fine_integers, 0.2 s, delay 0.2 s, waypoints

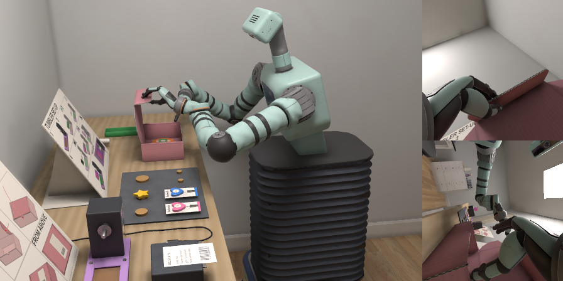R 480 -127 108, 51 61 -60, -20 77 61, 81, tips 12 -9 102, 18 89 104, 3 90 105. L 592 -9 215, 84 -44 -33, -37 1 -93, 9, tips 14 -33 104, 19 -52 106, 3 -55 108. Base. Camera 563 1688 690, -11 -93 -36, -99 12 -3
47961,-12682,10810,-119,23937,9128,8060,1184,-857,10193,1780,8907,10425,341,8967,10526,59248,-937,21492,-12980,17937,-14015,864,1408,-3255,10369,1869,-5219,10635,298,-5540,10846,0,0,0

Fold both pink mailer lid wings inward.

47915,-12604,10733,-108,23969,9197,8060,1447,-666,10292,1785,8896,10429,337,8961,10529,58283,-957,22667,-12797,17743,-14094,3149,1309,-1740,10420,1768,-6524,10425,299,-6502,10579,19,-56,5
